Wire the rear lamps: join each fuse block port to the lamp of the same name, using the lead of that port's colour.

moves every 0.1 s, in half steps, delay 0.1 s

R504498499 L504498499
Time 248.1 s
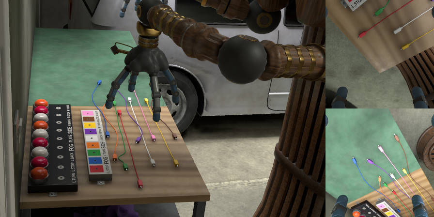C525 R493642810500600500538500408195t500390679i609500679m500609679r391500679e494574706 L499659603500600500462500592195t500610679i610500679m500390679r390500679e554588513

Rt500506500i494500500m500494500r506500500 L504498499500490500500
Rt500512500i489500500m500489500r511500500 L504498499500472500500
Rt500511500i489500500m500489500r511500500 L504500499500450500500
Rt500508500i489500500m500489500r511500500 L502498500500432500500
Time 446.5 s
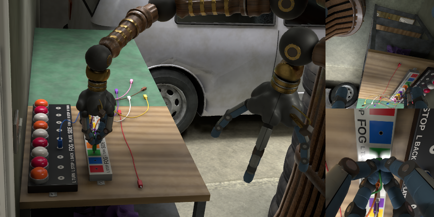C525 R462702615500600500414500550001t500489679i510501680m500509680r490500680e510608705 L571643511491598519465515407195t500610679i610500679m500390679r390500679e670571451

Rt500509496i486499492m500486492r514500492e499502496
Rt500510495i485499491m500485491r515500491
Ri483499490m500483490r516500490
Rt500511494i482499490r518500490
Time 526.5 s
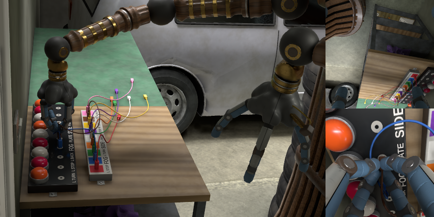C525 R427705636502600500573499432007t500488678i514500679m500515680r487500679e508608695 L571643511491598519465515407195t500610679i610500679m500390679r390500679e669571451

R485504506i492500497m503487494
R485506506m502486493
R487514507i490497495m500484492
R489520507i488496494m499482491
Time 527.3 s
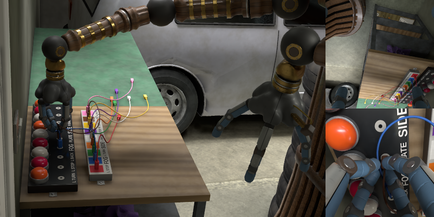C525 R426704635502600500573498432009t500488678i517502681m503517681r487500679e508609692 L571642511491598519465515407195t500610679i610500679m500390679r390500679e669570451

Ri484495492m497480488
Ri484496492m497479488
R485532508i483496492m497479488
Ri483496491m497478487
Ri482496491
R491524506m497477487
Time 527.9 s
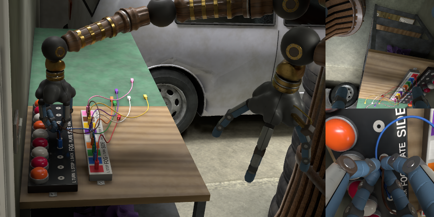C525 R426705635503600500573497432008t500488678i515500680m501516680r487500679e508609691 L572642512491598519465515407195t500610679i610500679m500390679r390500679e669570451

R499518506i481496490m496477486
R501510506m497477486e502494524
R503504505r502501499
R505498505m499478486
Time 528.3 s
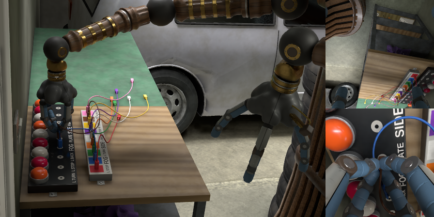C525 R427705635502600500573498432006t500487679i513498679m499513679r486499680e508608695 L570643512491598519465515407195t500610679i610500679m500390679r390500679e669571451

R505494503t500501500r503501498
R503494503t500501500i484501491m500479487r504502498
Ri489502494m501480487
Ri494504497r505504498
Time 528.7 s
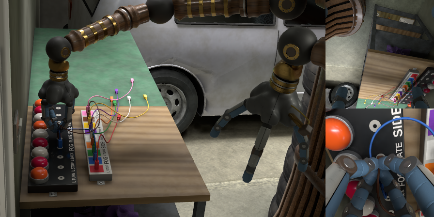C525 R428705635501600500573499432004t500486679i511496679m497510678r485498680e508607698 L570643512491598519465515407195t500610679i610500679m500390679r390500679e670571451

Rm502482488r505504497
Rt500502499i494505497m502483489r505504498
Rt500497499i500504497m502491491r500504498
R501496504t500490498i507504496m502499492r493505497
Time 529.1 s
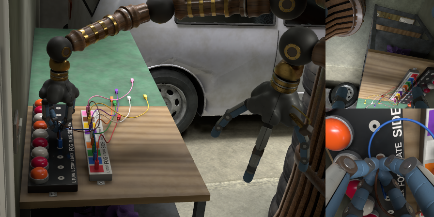C525 R428704635501600500573499432001t500487679i511499679m499508677r486498679e508607698 L571642511491598519465515407195t500610679i610500679m500390679r390500679e670571451

R503494503t500482500i515503496m502508493r485505497
R505492505t500482501i522501500m501518497r477503498
Rt500489501i518499504m500521501r483499502
R505496503i510498504m500519507r492497503
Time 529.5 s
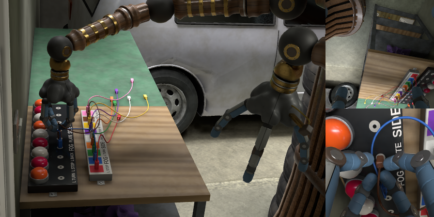C525 R429704636500600500573500432030t500468679i527502675m501518670r470503676e508607699 L571643512491598519465515407195t500610679i610500679m500390679r390500679e670571451

Rm499512508
hold
Rm499502503
Rm500500501
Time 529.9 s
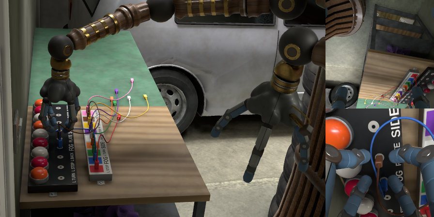C525 R429703636500600500573500432048t500466679i534500679m500534679r466500679e508607699 L571643511491598519465515407195t500610679i610500679m500390679r390500679e670571451

hold
R502494501502500500500
R502482501504500501500
R504464507507500502500
R508442517510498500500
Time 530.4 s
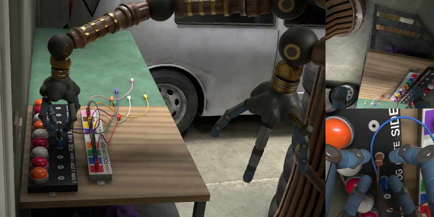C525 R429699636499600503573502432048t500466679i534500679m500534679r466500679e508604700 L571643511491598519465515407195t500610679i610500679m500390679r390500679e670571451

R516426531512498499500e497450515
R523418552513498501500e503442538
R530424573513498501500e509444553
R535438586512498499500e517454564
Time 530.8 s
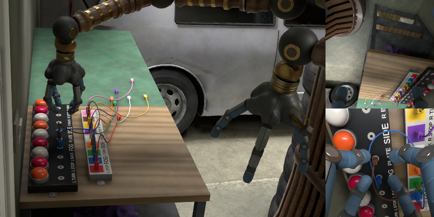C525 R433683646498599512574510434048t500466679i534500679m500534679r466500679e509592709 L571643511491598519465515407195t500610679i610500679m500390679r390500679e670570451

R537454596512498497500e522462567
R540466599512498497500e525470568
R541476601512498499500e528470565
R541484603512498499500
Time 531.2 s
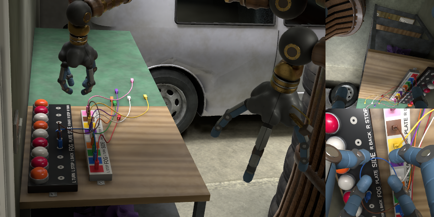C525 R442675667498598521575516436048t500466679i534500679m500534679r466500679e515583726 L571643512491598519465515407195t500610679i610500679m500390679r390500679e670571451

R544490605512498499500
R544494605512498499500e538482563
R543500603512498499500e536482555
R541502603512498499500e537484553
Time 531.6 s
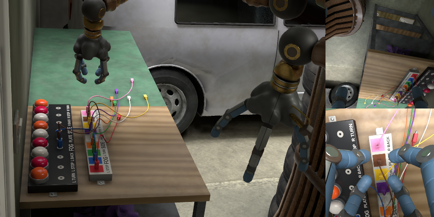C525 R451674690497595529576521439048t500466679i534500679m500534679r466500679e525579741 L571643512491598519465515407195t500610679i610500679m500390679r390500679e670571451

R541506601513498501500e539484550
R543510601513498501500e543486551
R543512603513498501500e542490547
R543514603513498501500e541492544
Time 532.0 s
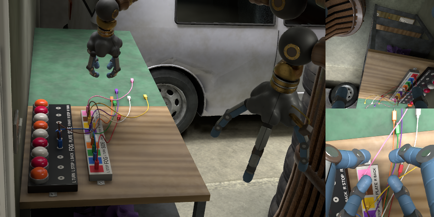C525 R460676713495592538577528443048t500466679i534500679m500534679r466500679e535575753 L571643512491598519465515407195t500610679i610500679m500390679r390500679e670571451

R542518599513498501500e540492540
R542520599513498501500
R540522599513498501500
R542526599513498501500
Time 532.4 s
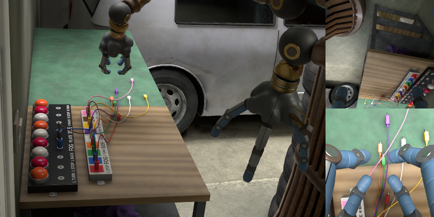C525 R468680732494589545578533446048t500466679i534500679m500534679r466500679e543573761 L571643512491598519465515407195t500610679i610500679m500390679r390500679e670571451

R542528597513498501500e540500531
R539530595513498501500e540500529
R539534595513498501500e538510528
R541540593513498501500e535514525
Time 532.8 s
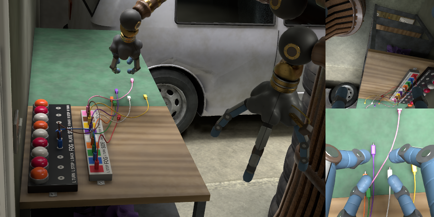C525 R476686754492584553578538451048t500466679i534500679m500534679r466500679e553574769 L571642512491598519465515407195t500610679i610500679m500390679r390500679e670571451

R540544591513498503500e534514523
R537550584511498504500
R532552573511498504500
R525550554513498503500
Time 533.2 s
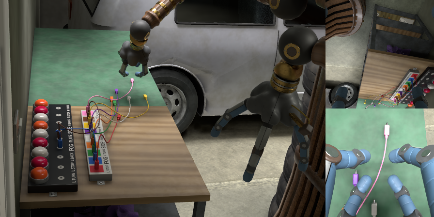C525 R485698775490579561578544456048t500466679i534500679m500534679r466500679e563579775 L571642512491598519465515407195t500610679i610500679m500390679r390500679e670571451

R516544533511498502500e510550508
R508532515509498502500e512554507 Le496500499
R505518505e509542504
R504506501e499518502 Le495502497
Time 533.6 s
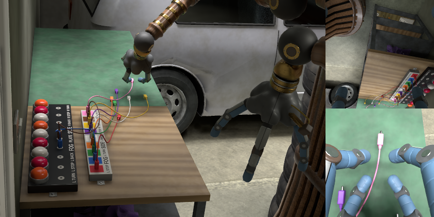C525 R487706780489575566578547460048t500466679i534500679m500534679r466500679e565589776 L570642512491598519465515407195t500610679i610500679m500390679r390500679e670570451

hold
hold
hold
hold
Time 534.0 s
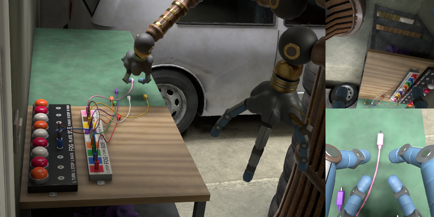C525 R487706780489574566578547460048t500466679i534500679m500534679r466500679e565589776 L571642512491598519465515407195t500610679i610500679m500390679r390500679e670571451

hold
R501498498
hold
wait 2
R498510533504504501500t500506500i495500500m500496500r505500500
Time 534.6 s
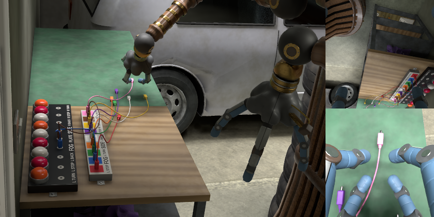C525 R487706780489574566578547460048t500466679i534500679m500534679r466500679e565589776 L571642512491598519465515407195t500610679i610500679m500390679r390500679e670571451

R491522566506508501500
R488530577506508501500t500506500i495500500m500495500r505500500e511552502
R488530571506506501500t500506500i495500500m500495500r505500500e513560501
R494532553504504501500t500506500i495500500m500495500r505500500e503544497
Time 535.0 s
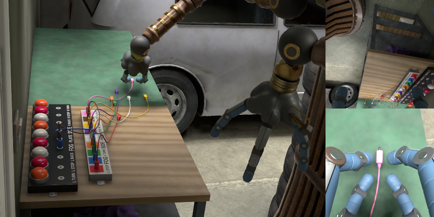C525 R485712795493571570576549457035t500473679i528500679m500529679r471500679e567598776 L570642512491598519465515407195t500610679i610500679m500390679r390500679e670571451

R495526532t500506500i495500500m500495500r505500500e497528495
R499518513t500506500i495500500m500495500r505500500
R502510501t500506500i495500500m500495500r505500500
R503506497t500506500i495500500m500495500r505500500
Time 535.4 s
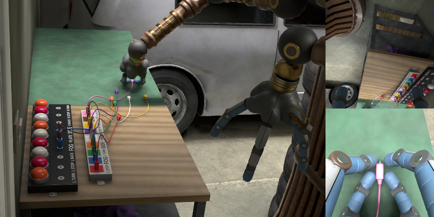C525 R484717799493571570576550457021t500481679i522500679m501522679r478499679e566602776 L571642512491598519465515407195t500610679i610500679m500390679r390500679e670571451

R502504500t500506499i495500499m499496500r505501500
Rt500506499i494500499m499501500r499501500
Rt500506500i495500500m498502500
Ri496500500
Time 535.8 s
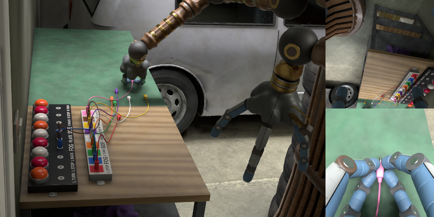C525 R484717799493571570576550458012t500489679i516500679m502520678r481498678e566602776 L571643512491598519465515407195t500610679i610500679m500390679r390500679e670571451

Rt500505500i496500500
Ri495500500r498502501
Ri495500500
Rt500499500i499499500m498496501r504502501
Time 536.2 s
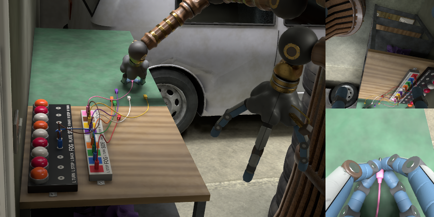C525 R484717799493571570576550458009t500492680i514501680m502520678r480498678e566602776 L571643512491598519465515407195t500610679i610500679m500390679r390500679e670571451

R502492500496500501500t500488501i504499499r503502501
R501480498492500500500t500488501m497496501
R503454495485502499500t500493499m497496499r503503499
R502428491481502498500
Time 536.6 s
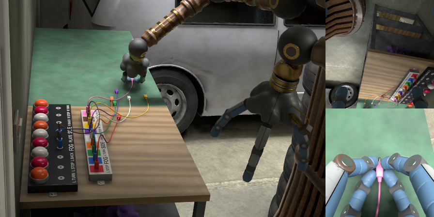C525 R484713798493575566576547454019t500481680i517500679m501519681r480498680e569598778 L570642512491598519465515407195t500610679i610500679m500390679r390500679e670571451

R500408484479502497500t500501499m497496498r504504498
R495396470477502497500r505504498
R487396456477500497500m496495497
R478406444479500497500r505504497e495444497
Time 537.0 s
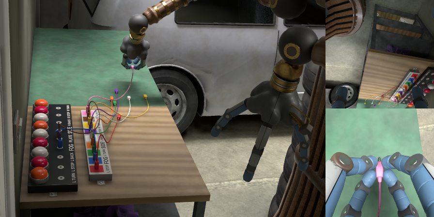C525 R483692792495585553576538447018t500482679i517500679m501519680r480499680e575584781 L571642512491598519465515407195t500610679i610500679m500390679r390500679e670571451

R468422427479502497500r506504497
R461436415477502497500m496495497
R460448409477502497500m495494497r506505497
R457458407477502499500m495494497
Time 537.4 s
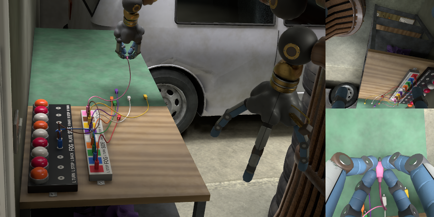C525 R475679774497592539576527441017t500482679i517500679m501519680r481499680e570578779 L570643512491598519465515407195t500610679i610500679m500390679r390500679e669571451

R454466404479502499500m495494496r507505496e453498476
R454472404479502497500e446504472
R454474402477500497500m494493496e448508471
R454480404477500499500r507506496
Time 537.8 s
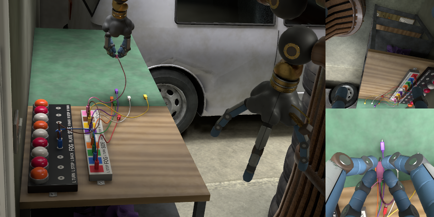C525 R464672753499597523576516437018t500482679i518500679m501519679r481499679e560579773 L571642512491598519465515407195t500610679i610500679m500390679r390500679e670571451

R454482404479502499500
R452484404479502499500m494492496
R452488403477500499500e443520460
R454490402477500499500m493492496r508506496e445520458
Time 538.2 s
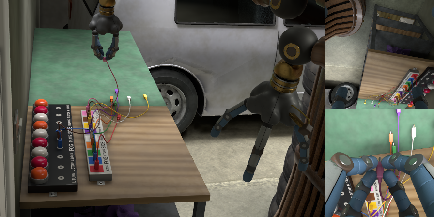C525 R453670731500600507575505434017t500482679i517500679m501519679r481499679e549583766 L571642512491598519465515407195t500610679i610500679m500390679r390500679e670571451

R454492404477502499500m493491496e447524457
R454496404477502499500r508507496e446528453
R452496404478502501500m493491496
R452500403480500501500
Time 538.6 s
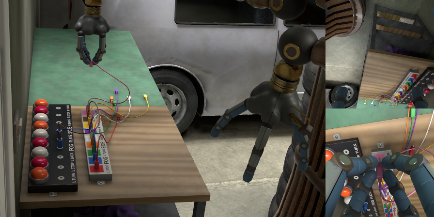C525 R442669709501600490574493433017t500482679i517500679m501519679r481499679e538588757 L571643512491598519465515407195t500610679i610500679m500390679r390500679e670571451

R452508404479500499500m492490496r509507496
R452514404477502499500e453536439
R455524406478502501500m492490495e455534439
R456532410478502501500r510508495
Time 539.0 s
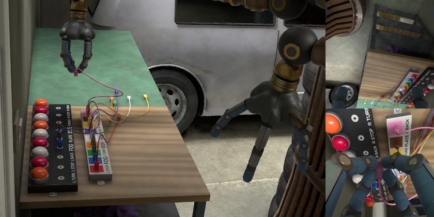C525 R431672688502597474574481435017t500482679i517500679m500519680r480499680e527595744 L570642512491598519465515407195t500610679i610500679m500390679r390500679e670571451

R463554423478502501500
R468572436478502501500m493490494r511508494
R478590458480502501500e485570448
R489600478480502501500r512509494e494572456
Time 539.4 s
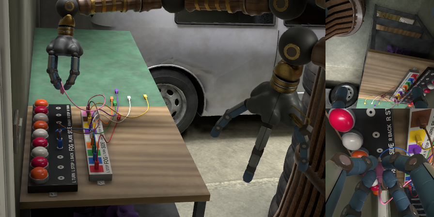C525 R423687672503591459573470438017t500482679i517500679m500519679r481499680e521609731 L571643512491598519465515407195t500610679i610500679m500390679r390500679e670571451

R496594493478502501500e504568466
R502580501478502501500m492489494r512509494
R503556505484502502500
R503534503488502503500
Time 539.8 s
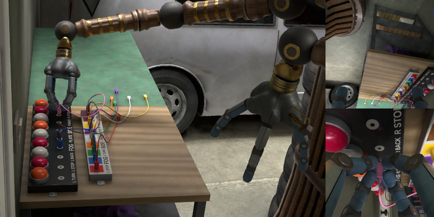C525 R423704671503584445572461443017t500482679i517500679m501519679r481499680e522622725 L571643512491598519465515407195t500610679i610500679m500390679r390500679e670571451

R502516501r512509493
R502506501498500500500m492488493r513509493
R502498501
hold
